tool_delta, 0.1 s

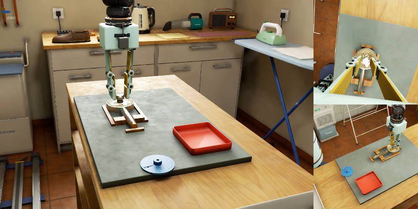R -124 399 1123, 0 100 0, 93 0 37, 38. Camera 483, 1 37 93, 100 -2 0

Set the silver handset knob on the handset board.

R500500500500500542501
